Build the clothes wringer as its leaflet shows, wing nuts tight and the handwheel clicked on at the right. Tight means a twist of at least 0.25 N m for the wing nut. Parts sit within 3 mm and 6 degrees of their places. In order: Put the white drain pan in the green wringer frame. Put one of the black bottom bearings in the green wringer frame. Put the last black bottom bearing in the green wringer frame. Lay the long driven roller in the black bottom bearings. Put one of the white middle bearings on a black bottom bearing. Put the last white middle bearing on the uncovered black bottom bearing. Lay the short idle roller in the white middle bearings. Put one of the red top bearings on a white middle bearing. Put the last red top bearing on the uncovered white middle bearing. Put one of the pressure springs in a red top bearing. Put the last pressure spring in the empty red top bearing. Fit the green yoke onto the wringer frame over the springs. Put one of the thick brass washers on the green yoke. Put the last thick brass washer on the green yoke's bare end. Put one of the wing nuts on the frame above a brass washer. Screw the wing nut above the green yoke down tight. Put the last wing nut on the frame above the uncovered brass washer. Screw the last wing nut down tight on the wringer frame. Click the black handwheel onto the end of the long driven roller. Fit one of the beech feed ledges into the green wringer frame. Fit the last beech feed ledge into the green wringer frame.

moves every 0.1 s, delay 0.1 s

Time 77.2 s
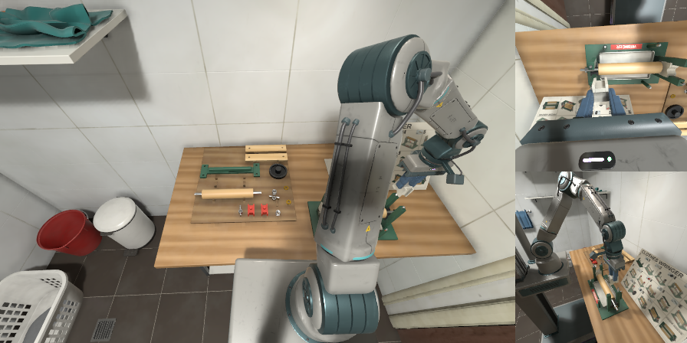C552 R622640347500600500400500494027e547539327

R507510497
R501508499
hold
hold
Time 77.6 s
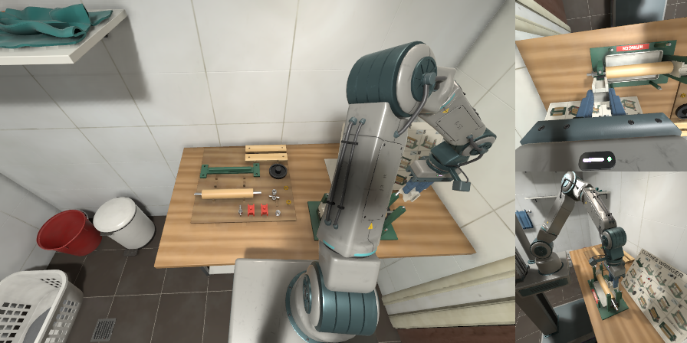C552 R626644345499600500400499498027e551542329

hold
hold
R500508501499500499500
R500516501
R500521501
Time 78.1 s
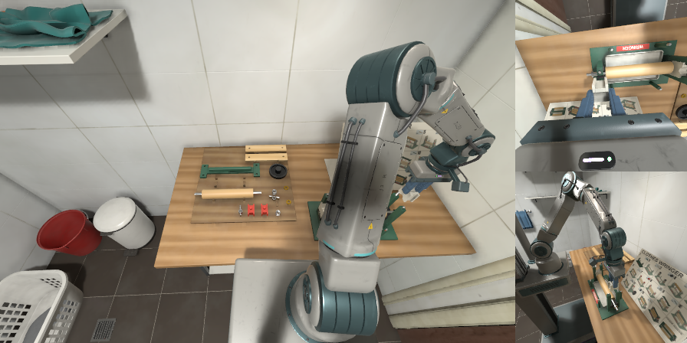C552 R626645345500600499400500498027e551542329

R500519500
R500514499
R500511500
R500512500
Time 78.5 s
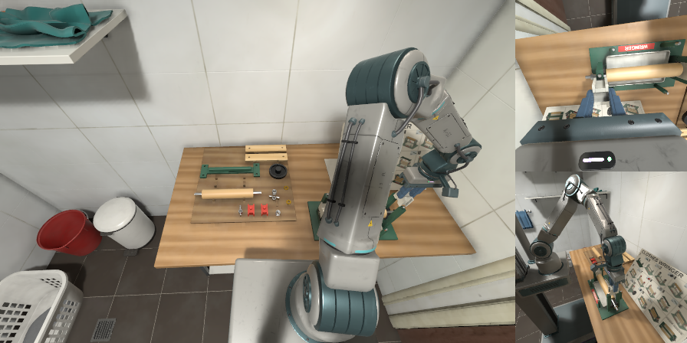C552 R626652345500600499400500498027e553545332

R500516500
R500521500
R499526500
R499528500
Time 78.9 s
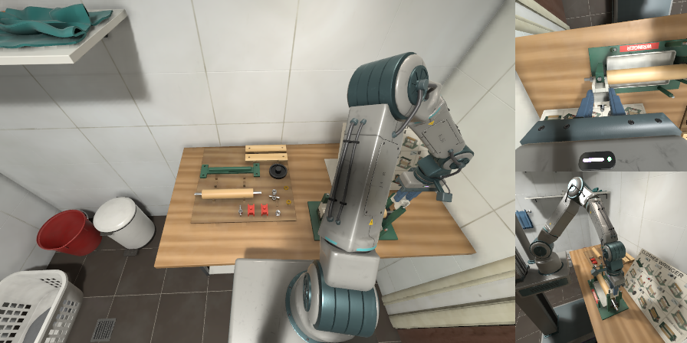C552 R626658345500600499400500498027e555548335

R500527500
R500523500
R500519500
R500513500
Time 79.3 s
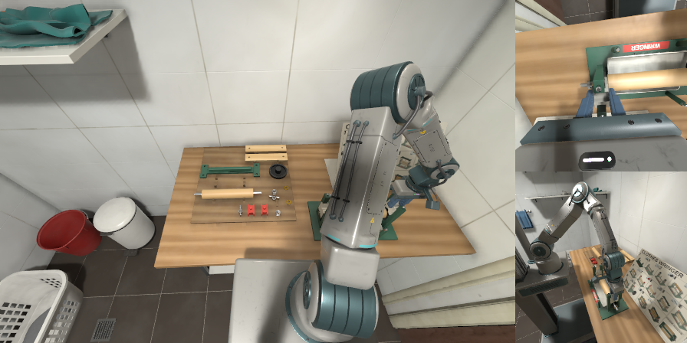C552 R626669345500600499400500498027e559553338

R500509500
hold
hold
R500500500
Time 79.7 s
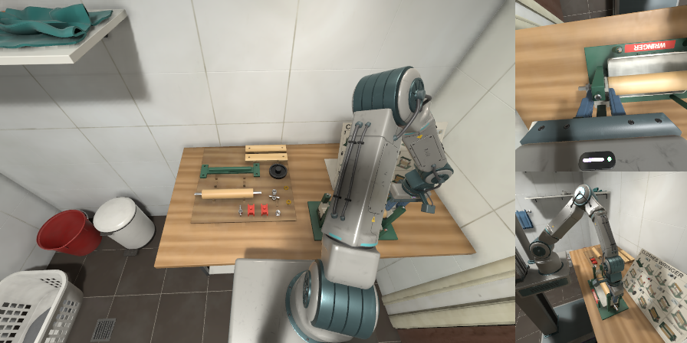C552 R626673345500600499400500498027e561555339

hold
hold
R500500500500500500510
R500500500500500500509
hold
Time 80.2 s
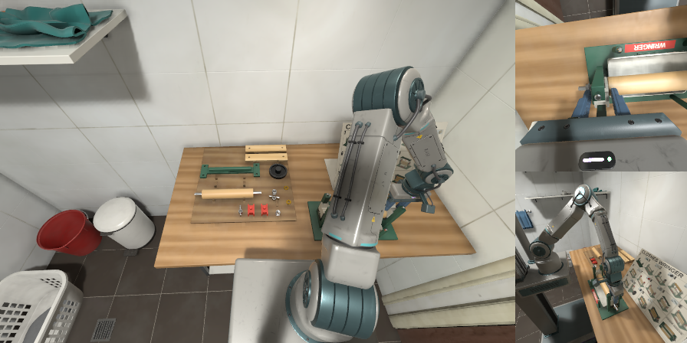C552 R626673345500600499400500498037e561555339

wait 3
R500489500
R500476500
R500460500
R498451500
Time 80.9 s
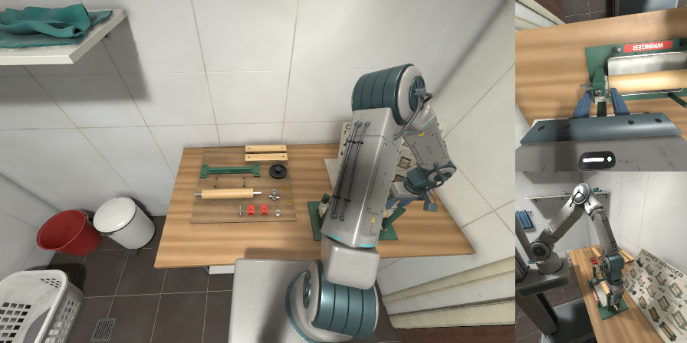C552 R626669345500600499400500498036e559553338

R494449503500498500500e476477483
R485454506500495500518
R469470514500491500500
R455486520500487500500
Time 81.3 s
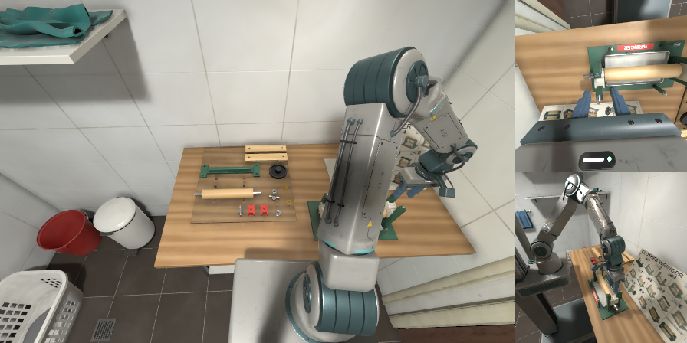C552 R624650346501600499400501495053e551544331

R446497524499484500500
R445498524499483501500
R445498523500483501500
R445498522500483501500
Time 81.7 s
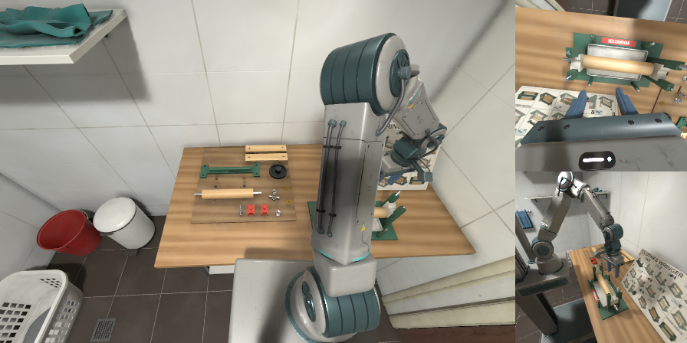C552 R604646355501600499403501475054e538538325

R444500520500483500500
R444502518500483500500
R443504513500483501500
R442506510500483501500
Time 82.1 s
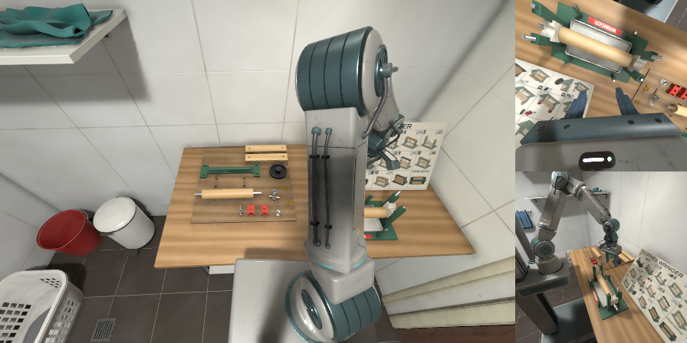C552 R582646363501600499412501453054e527534319

R442507507500483500500
R441508505500483500500
R441509504500484501500
R441510503500484501500
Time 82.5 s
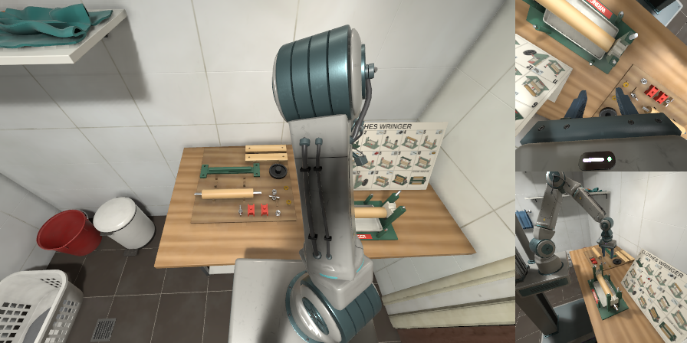C552 R559649366501600499425501434054e519532313

R442510503500484501500e478502492
R442510503500483500500
R442510503500483500500
R442510503500483500500
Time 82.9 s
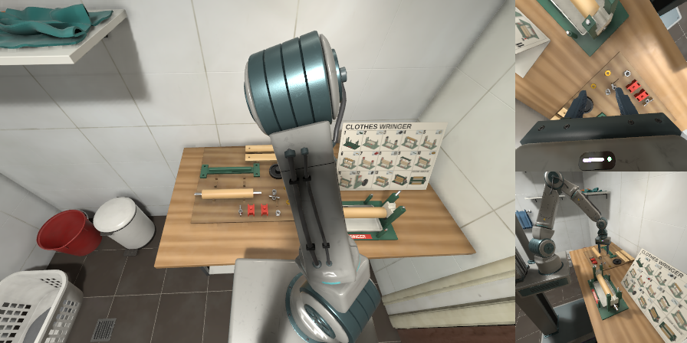C552 R536653367501600500442500419054e510533309

R442510503500484501500
R441510503500484501500
R442510503500484501500
R442509503501483500500
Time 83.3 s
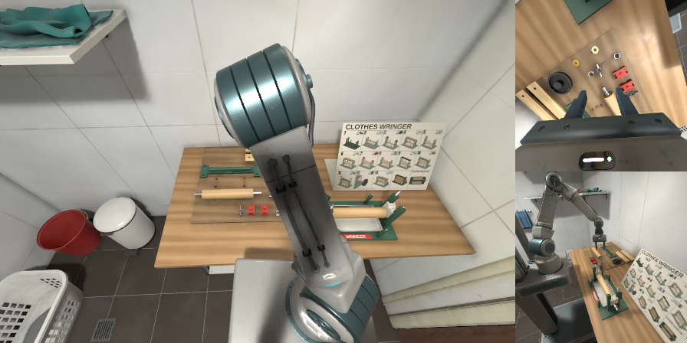C552 R512657369501600499462500408054e502536308

R442510503501483500500
R442510503500483501500
R445509502500484501500
R449508502500486501500
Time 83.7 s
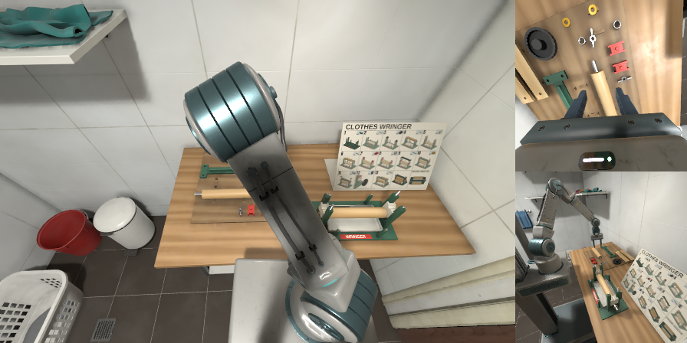C552 R489661370501600500485500401054e493541307

R457508501500488500500
R467509502500491500500
R481510502500494501500
R492510501
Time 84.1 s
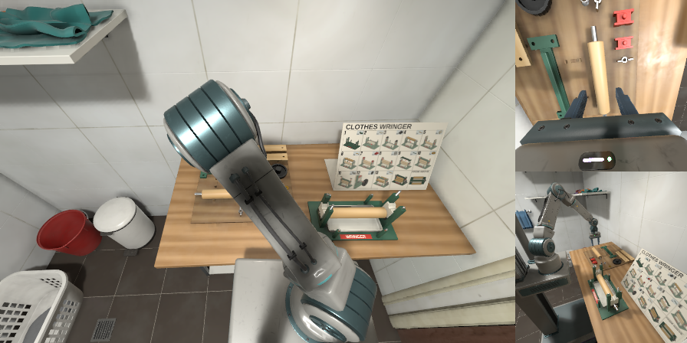C552 R472665370501600500502500400054e485546307

hold
hold
R501500500
hold
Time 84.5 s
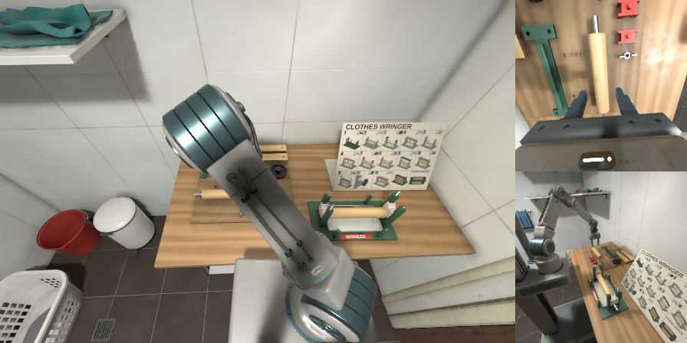C552 R469667371500600500504500400054e484548309

hold
hold
R500509500
R500520500
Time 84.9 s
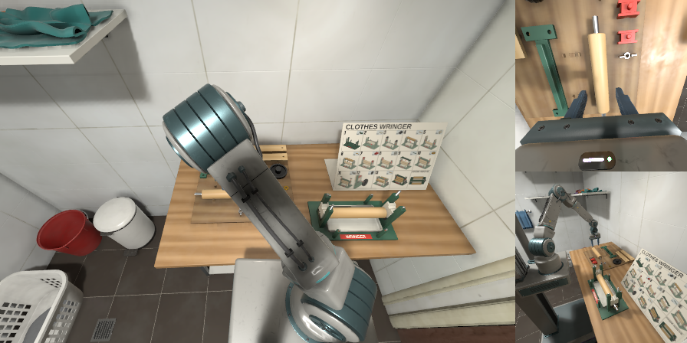C552 R469667371500600500504500400054e484548309

R500532501500501499500
R500537501
R500536501
R500532501
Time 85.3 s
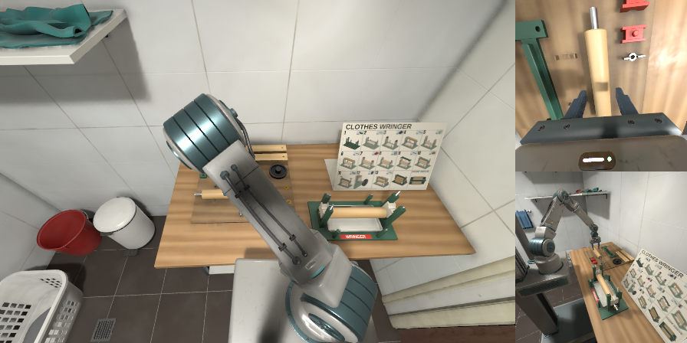C552 R470680371501600500503500400054e481554313

R501527501
R500524500
R501519500
R500513500
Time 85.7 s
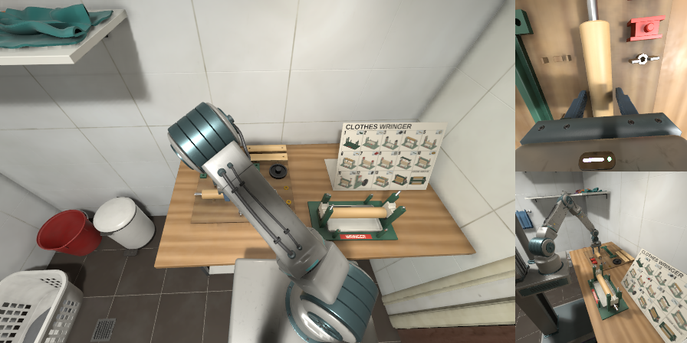C552 R470691371501600500503500400054e479561319

R500507500
R500502500
hold
R500499500501500500460
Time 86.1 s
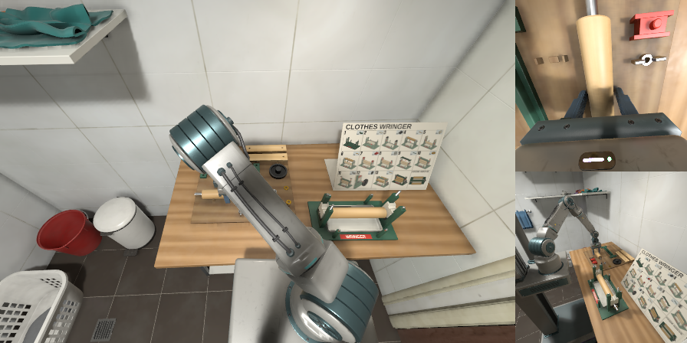C552 R470694371501600500503500400054e478563321

R500500500500500500460
R500500500500500500460
R500500500500500500490
R500500500500500500490
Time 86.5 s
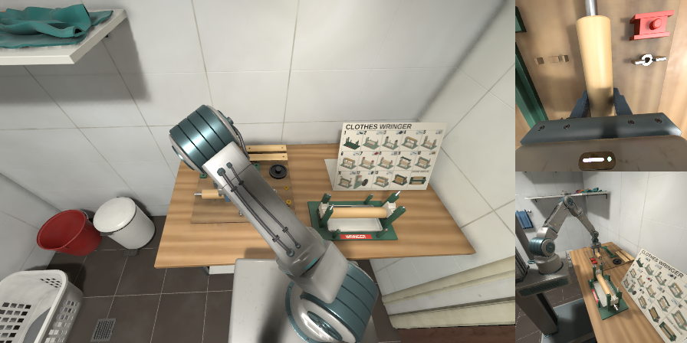C552 R470694371501600500503500400041e478563320

R500500500500500500490
hold
hold
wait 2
R502489499
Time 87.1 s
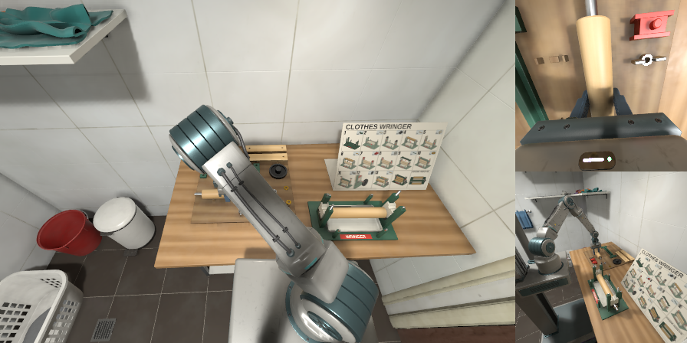C552 R470694371501600500503500400041e478563320

R507479499
R522472499
R539471498
R550471497
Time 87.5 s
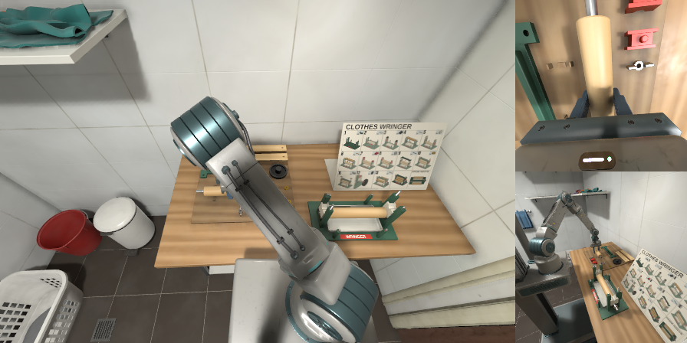C552 R475686371501600500503500400041e481558318

R552471496
R552473496
R552473496
R552473496e529478493
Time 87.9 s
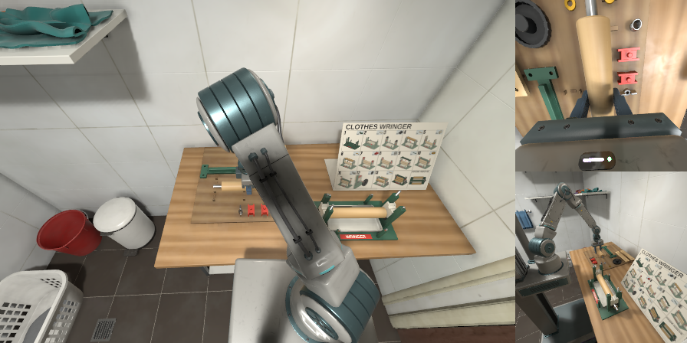C552 R495675369500600500503500400041e494546317

R552472496e528479491
R552472497500501500500e528481491
R552472497e529482490
R552472496
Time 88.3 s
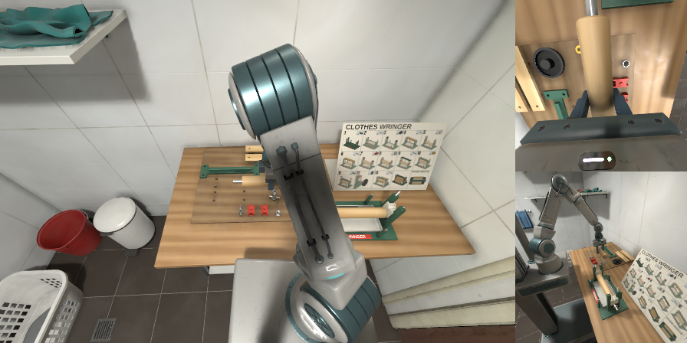C552 R516664368500600500503500400041e506538314

R552472496
R552473496
R552473497
R552474495
